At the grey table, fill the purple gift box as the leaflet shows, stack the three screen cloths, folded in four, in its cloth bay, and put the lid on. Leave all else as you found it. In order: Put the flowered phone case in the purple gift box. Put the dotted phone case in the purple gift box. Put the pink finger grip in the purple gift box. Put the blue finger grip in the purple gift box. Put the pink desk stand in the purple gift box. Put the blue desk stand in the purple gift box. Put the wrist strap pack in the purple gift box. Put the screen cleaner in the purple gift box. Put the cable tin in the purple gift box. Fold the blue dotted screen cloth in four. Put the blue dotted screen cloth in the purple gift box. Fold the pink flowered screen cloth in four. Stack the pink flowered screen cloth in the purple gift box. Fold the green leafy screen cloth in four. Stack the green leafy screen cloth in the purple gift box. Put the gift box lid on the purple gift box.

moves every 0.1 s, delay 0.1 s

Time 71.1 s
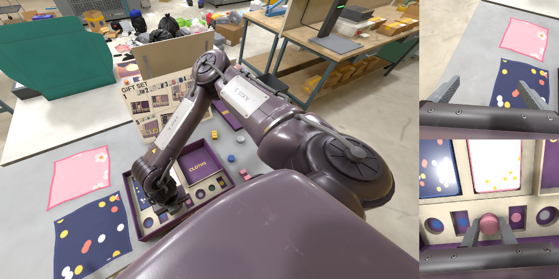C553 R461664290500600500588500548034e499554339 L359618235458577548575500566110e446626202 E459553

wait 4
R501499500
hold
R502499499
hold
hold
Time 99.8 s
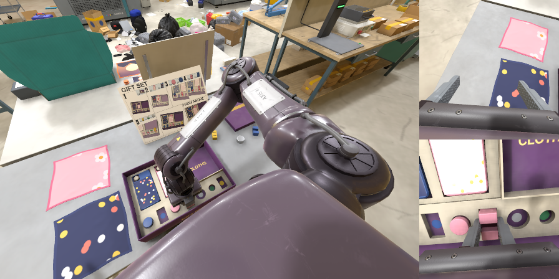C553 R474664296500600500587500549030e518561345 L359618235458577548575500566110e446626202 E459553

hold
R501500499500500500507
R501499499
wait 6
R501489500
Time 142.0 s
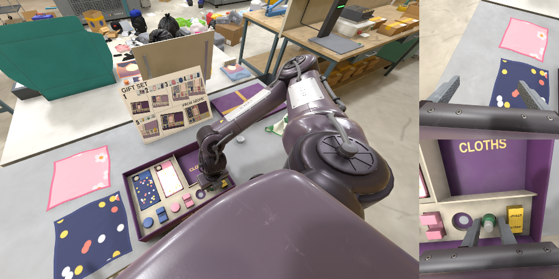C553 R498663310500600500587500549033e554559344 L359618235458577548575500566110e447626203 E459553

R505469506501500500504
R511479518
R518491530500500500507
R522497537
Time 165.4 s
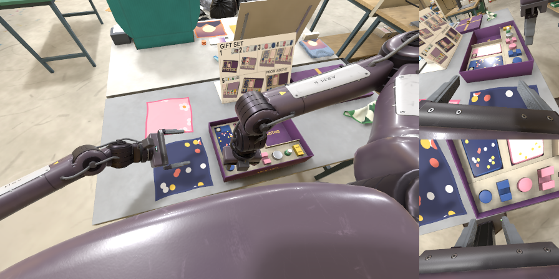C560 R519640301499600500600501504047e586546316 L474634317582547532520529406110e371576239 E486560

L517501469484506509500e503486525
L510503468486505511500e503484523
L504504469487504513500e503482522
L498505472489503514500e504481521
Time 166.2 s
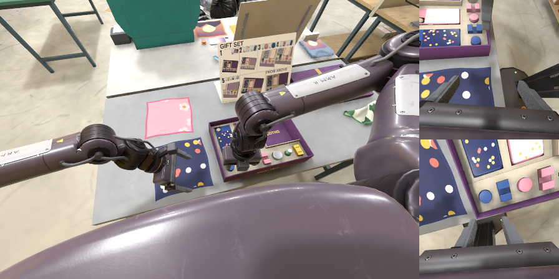C560 R519640301499600500600501504047e586546316 L477638293559581500506495400110e373560257 E486560

L476505484496499516500e504478512
L475504486496498515500e505481511
L475503488497497515500e504482509
L474502490499497514500e506481508
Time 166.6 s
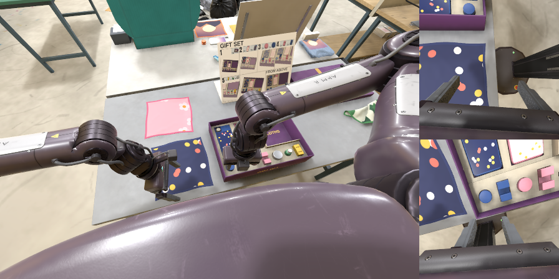C560 R519639301499600500600501504047e586546316 L466640287539592496511491401110e374551261 E486560

L474501492499498513500e505481507
L475499494500497512500e506484506
L476498495500497512500e505484506
L477498496501497511500e505485505
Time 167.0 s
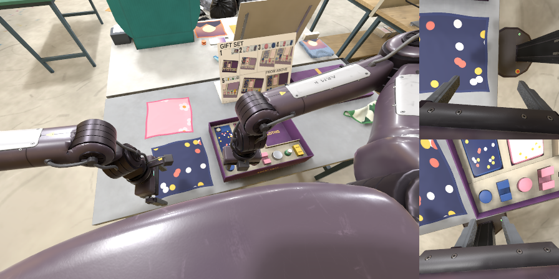C560 R519640301499600500600501504047e586546316 L456640284522597497517493402110e376543264 E486560

L480498496501498509500e504488503
L482497497501498508500e503490502
L484497498501498507500e503491502
L487497498501498506500e503493502
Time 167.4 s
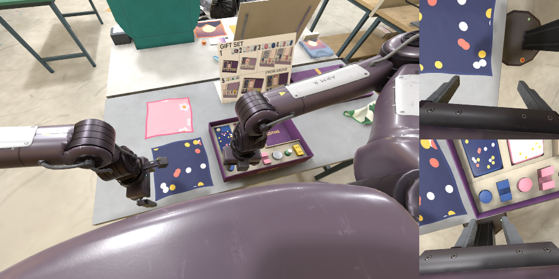C560 R519640301499600500600501504047e586546316 L446640283508600499521497402110e377538265 E486560

L490498498501498505500e504494503
L493498499501499503500
L496498499500500502500
L498499499
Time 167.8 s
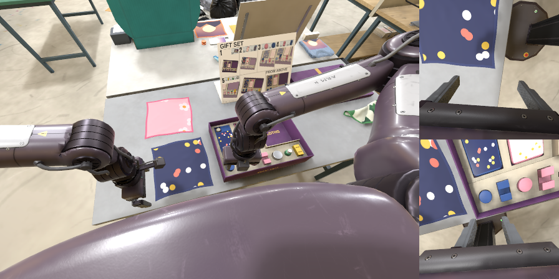C560 R519640301499600500600501504047e586546316 L441638282501600500524500403110e378535265 E486560

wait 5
L501499499
hold
hold
L501500499500500500495
R496500498500504500500 L501503499
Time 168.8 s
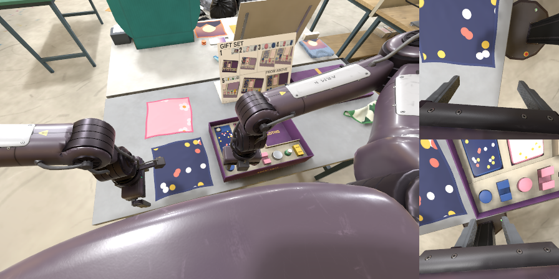C560 R519640301499600500600501504047e586546316 L441638282500600500524500403110e378535265 E486560

R493502497500508500497 L500506499500500500486
R490503497500511500500 L499508498
R487503497500514500500e482498509 L500510499501500500477e498511501
R486503497500515500500e481498509 L501511499
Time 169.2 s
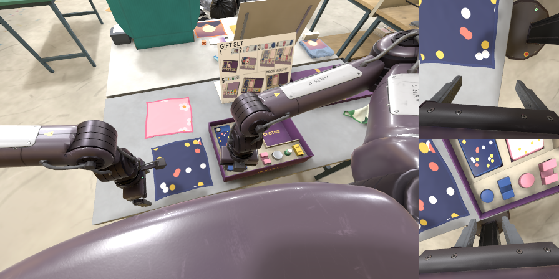C560 R517640301499600500600501496047e583547318 L441640282500600499524499403102e378536266 E486560

R485504497500516500500e480502509 L500511499500500500490
R486504496500516500500 L500511499
R486504496500516500497e480500507 L501512499500499500490
R486504496500516500500 L500513499
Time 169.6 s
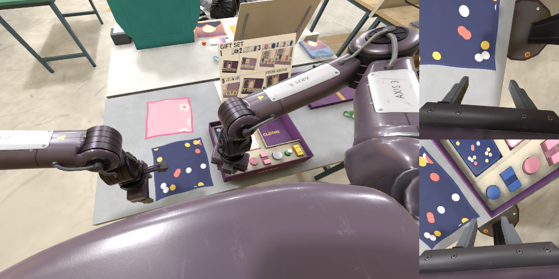C560 R510643300500600500595500470044e574548322 L441647282500600500524500403076e379541268 E486560

R485503496500516500500 L500511499501500500490
R485503496500516500500 L501511499
R486504496500516500497e481500504 L500512499500500500491e500512502
R486504496500516500500e481500505 L500512499
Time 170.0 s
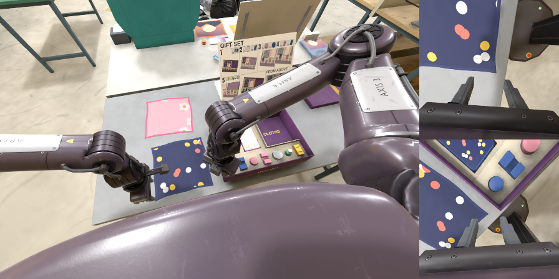C560 R503644298500600500585500447041e566548325 L441651282500600500524500403056e380544269 E486560

R486504497500516500500e483504502 L500512499500500500490
R487505497500516500500 L501511499
R489507497500516500497 L501511500501500500493
R493512497500516500500 L501512500
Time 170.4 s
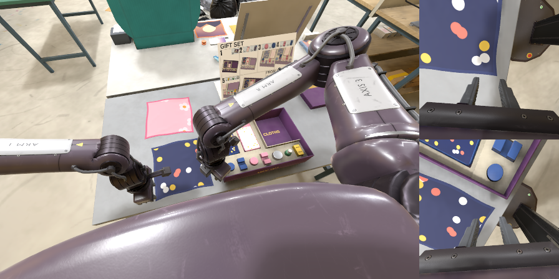C560 R497647297500600500569500427038e558550326 L441657282500600500524500403037e380548270 E486560

R497516498500516500500 L501512499500500500500e499513499
R500519499500516501500 L501511499
R501520500501516501497 L501511499
R501520500501516500500 L501512499
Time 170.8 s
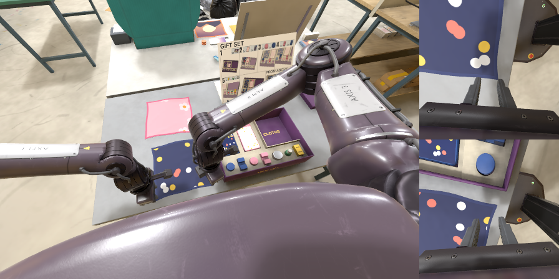C560 R495653296500600500549500413035e556556326 L441663282500600500524500403030e380553269 E486560

R501520499500516500500 L501512499e500511499
R501521499500513500500 L500510499e501511498
R501522499500508500500 L500508499
R500520499500504500500 L500507499
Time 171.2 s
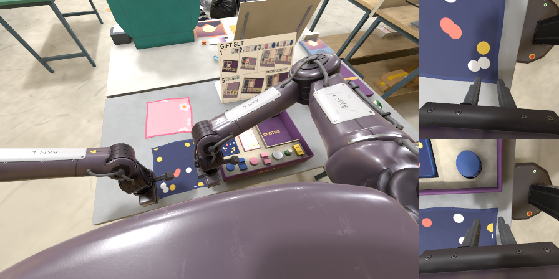C560 R495663297500600500527500404032e555563325 L441668282500600500524500403030e380558269 E486560

R501517499500501500497 L501505500
R501509499500500501497
R500502499500500501497 L501500499
hold
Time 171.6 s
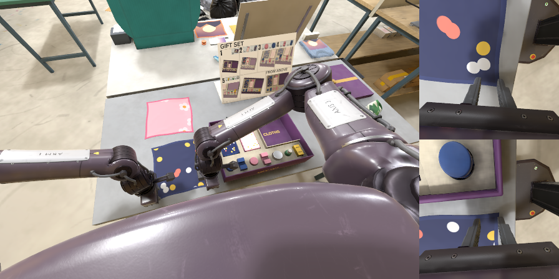C560 R495670297500600500524500403032e555568324 L441670282500600500524500403030e381559270 E486560

R501499499500500500497
R501499499500500500497
hold
hold
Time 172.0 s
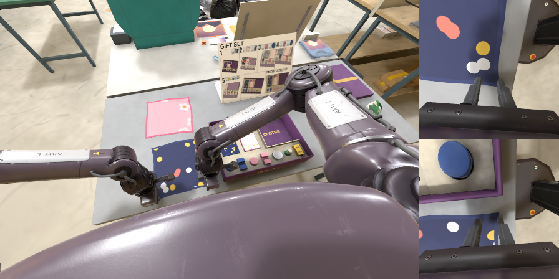C560 R495670297500600500524500403029e555568324 L441671282500600500524500403030e381559270 E486560

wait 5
R501501500 L501501499
R501503499 L501503499
R501504499 L500505499
L500505500
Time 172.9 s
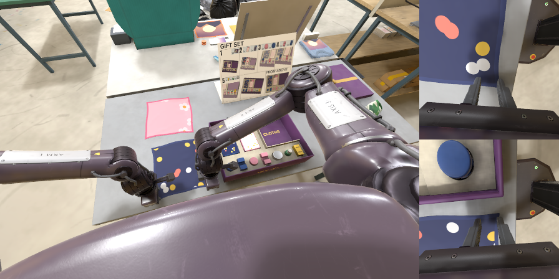C560 R495671297500600500524500403029e555568324 L441672282500600500524500403030e381560270 E486560

R501501499 L501504500
L501502499
R501501499 L501502499
hold
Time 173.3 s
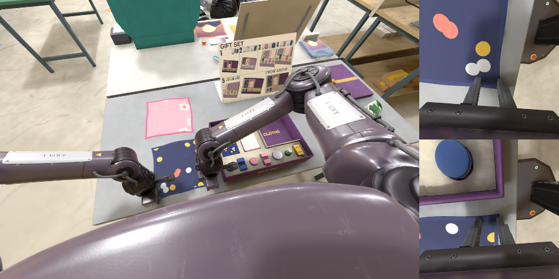C560 R495672297500600500524500403029e555569324 L441673283500600500524500403030e381561270 E486560

hold
R500501500 L501501499
hold
R501500499
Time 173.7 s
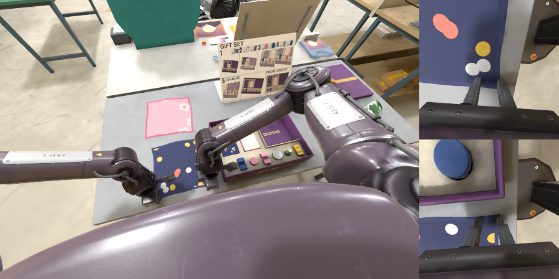C560 R495673297500600500524500403029e555569324 L441673283500600500524500403030e381561270 E486560

R501500499500500500497 L501501499500500500496
R501501499
R500501499 L501501499500500500496
R500501499
L501502499
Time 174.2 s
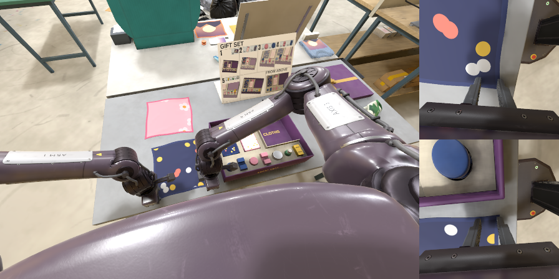C560 R495673297500600500524500403029e555569324 L441673283500600500524500403026e381561270 E486560

R501501499
R501501500500500500496 L501501499500500500496
hold
hold
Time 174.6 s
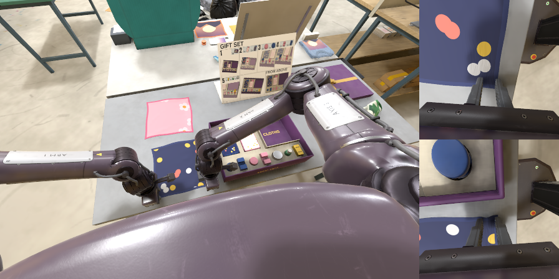C560 R495673297500600500524500403022e555569324 L441673283500600500524500403023e381561270 E486560

R501502499
R501502499500500500496 L501502499500500500495
R501501499
L500501499
hold
R501501499500500500496 L500501499500500500496
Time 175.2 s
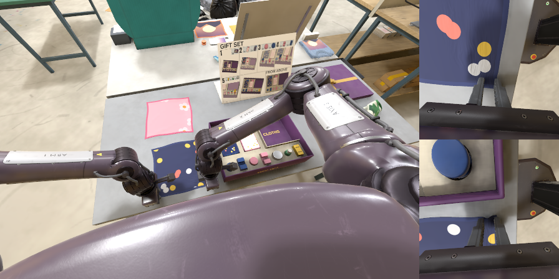C560 R495673297500600500524500403019e555569324 L441673283500600500524500403018e381561270 E486560

hold
hold
hold
R501502500500500500495 L500502499500500500496
hold
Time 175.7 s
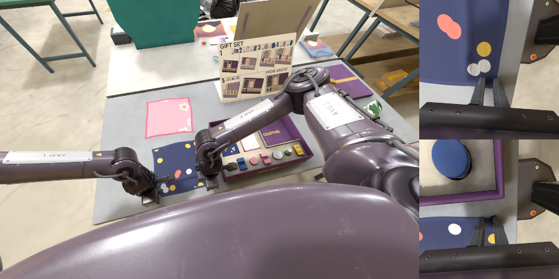C560 R495673297500600500524500403015e555569324 L441673283500600500524500403015e381561270 E486560

L500501499
R501501500
R501501500500500500497 L501502499500500500497
hold
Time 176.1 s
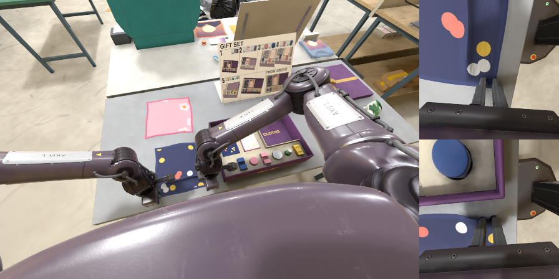C560 R495673297500600500524500403011e555569324 L441673283500600500524500403011e381561270 E486560

R501502499 L500501499
hold
R501501499500500500497 L500501499500500500497
hold
L501501499500500501507
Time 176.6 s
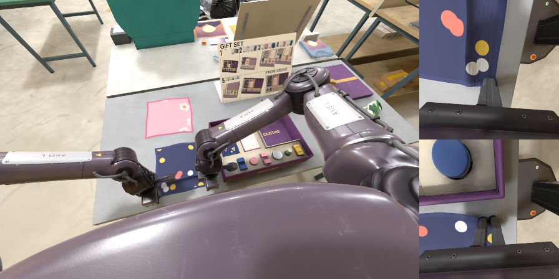C560 R495673297500600500524500403008e555569324 L441673283500600500524500403000e381561270 E486560

R501502499
hold
hold
L500502499
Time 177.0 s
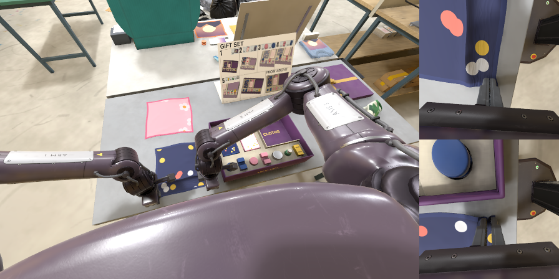C560 R495673297500600500524500403008e555569324 L441673283499600500524500403004e381561270 E486560

hold
R501501500 L500501499500500500495
hold
R501502499
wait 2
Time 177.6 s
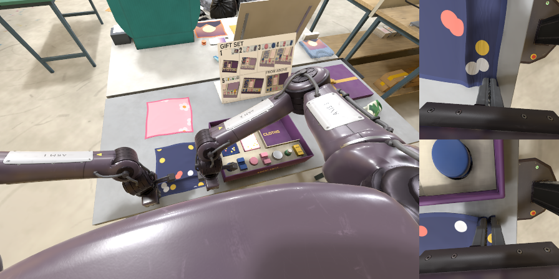C560 R495673297500600500524500403008e555569324 L441673283500600500524500403000e381561270 E486560

hold
R501501499
L500502499
hold
L500501499
R501502500
hold
hold
R501501499
hold
L500502499
hold
R501502500 L500501499
hold
hold
R501501499
hold
L500502499
hold
R501502500 L500501499
hold
hold
R501501499
L500502500
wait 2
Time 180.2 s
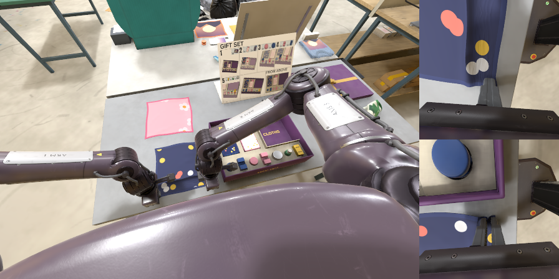C560 R495673297500600500524500403007e555569324 L441673283500600500524500403000e381561270 E486560

R501502500 L500501499
hold
hold
R501501499 L500502499
hold
hold
R501502500 L500501499
hold
hold
hold
R501501499 L500502499
hold
R501502500
hold
L500501499
hold
hold
L500502499
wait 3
L500501499
hold
hold
L500502499
hold
hold
L500499499500500500510
L500495499500500500509
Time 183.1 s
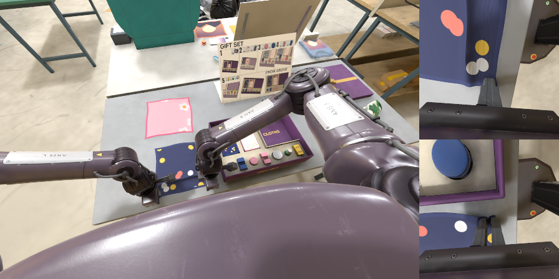C560 R494673297500600500524500403007e555569324 L441673283500600500524500403000e381561270 E486560

L501491500
L501488501500500500539
L499490505
L499494508500499500540
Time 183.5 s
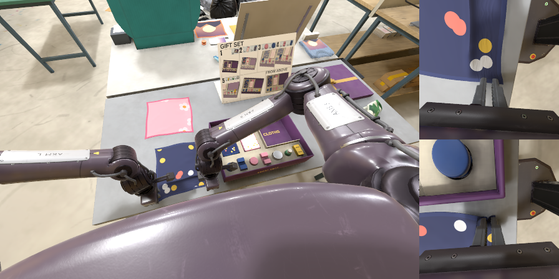C560 R495673297500600500524500403007e555569324 L441670283500600500524500403010e381559269 E486560

L499497508500500500540
L500498506500500500540
L500499503500500500533
hold
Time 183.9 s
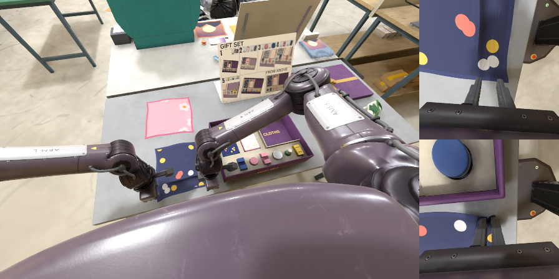C560 R495673297500600500524500403007e555569324 L441668286500600500524500403035e380558269 E486560

hold
hold
hold
hold
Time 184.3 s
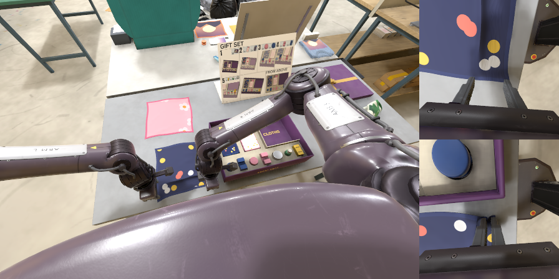C560 R495673297500600500524500403007e555569324 L441668286500600500524500403053e380558269 E486560

L503503497
L505506495
L506507495
L505507495500500501500
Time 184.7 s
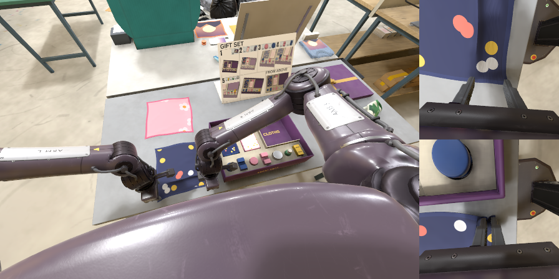C560 R495673297500600500524500403007e555569324 L442670285500600500524500403053e381559270 E486560

L503504496
hold
hold
hold
L501501500
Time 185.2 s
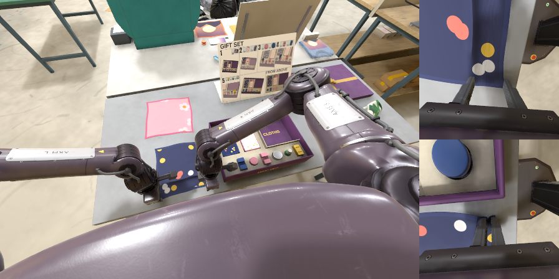C560 R495673297500600500524500403007e555569324 L443671284499600500524500403053e382561271 E486560

L501503500
L501503499
L501502499
hold
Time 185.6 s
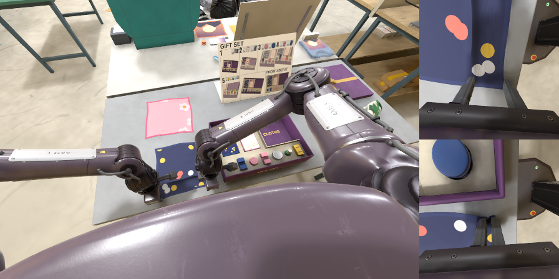C560 R495673297500600500524500403007e555569324 L443673284499600500524500403053e383562271 E486560

L500501500
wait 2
L501501499
L501502499
L501502499500500500493
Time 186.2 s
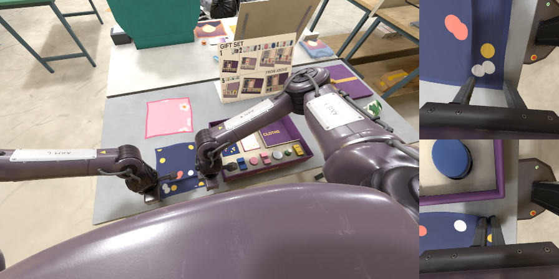C560 R495673297500600500524500403007e555569324 L443673284499600500524500403053e383562271 E486560

hold
hold
L500502499500500500504
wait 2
L500501499500500500495
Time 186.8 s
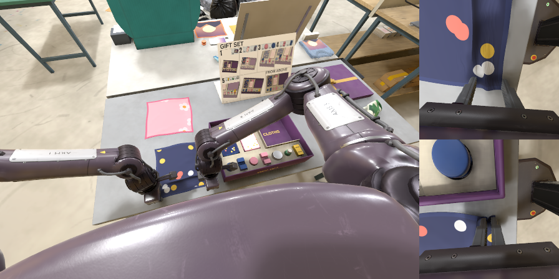C560 R494673297500600500524500403007e555569324 L443673284500600500524500403047e382562271 E486560

hold
L501502499500500500494
hold
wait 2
L500502500500500500494
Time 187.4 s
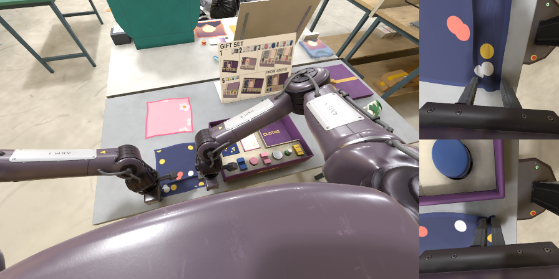C560 R495673297500600500524500403007e555569324 L443673284500600500524500403042e382562271 E486560

hold
L500502499
hold
L500502499500499500495
hold
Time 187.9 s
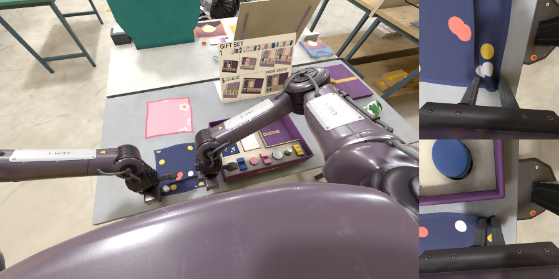C560 R494673297500600500524500403007e555569324 L443673284500600500524500403036e382562271 E486560

hold
hold
L500502499500500500495
hold
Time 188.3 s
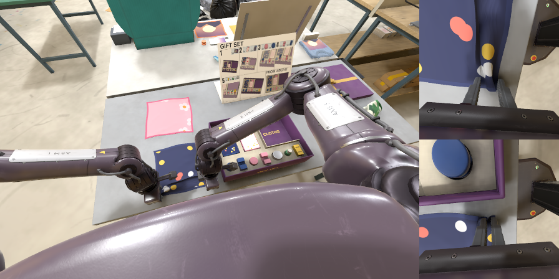C560 R494673297500600500524500403007e555569324 L443673284500600500525500403026e382562271 E486560

hold
hold
L500503499500500501494
L500502499
hold
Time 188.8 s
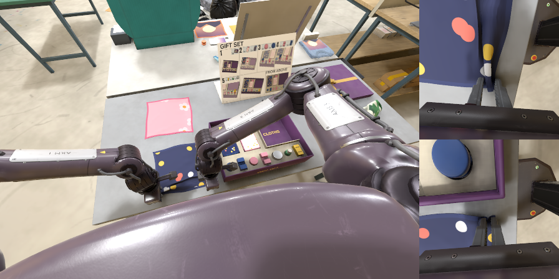C560 R494673297500600500524500403007e555569324 L443673285499600500524500403020e382562271 E486560

hold
L500502499500500500495
hold
hold
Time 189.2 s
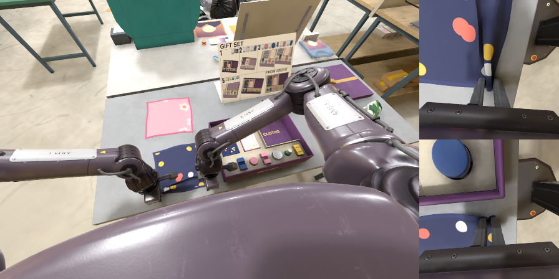C560 R494673297500600500524500403007e555569324 L443673285500600500524500403016e382562271 E486560

hold
L500502499500500500494
hold
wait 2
L500502499500500500496
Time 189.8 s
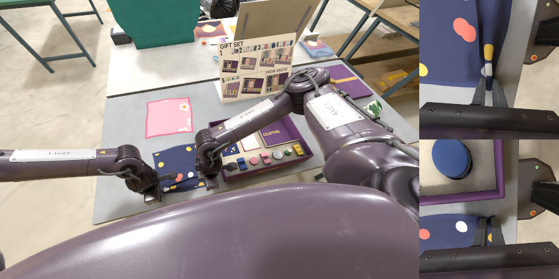C560 R494673297500600500524500403007e555569324 L443673285500600500524500403011e382562271 E486560

hold
hold
hold
L500502499500500500495
hold
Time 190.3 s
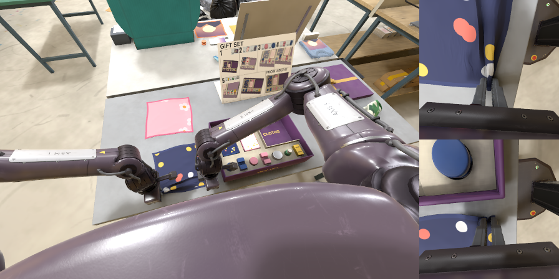C560 R494673297500600500524500403007e555569324 L443673285500600500524500403010e382562271 E486560

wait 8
R501499500 L500499499
R501496501 L500496500
R500492502 L500491501
R500489502 L500488502
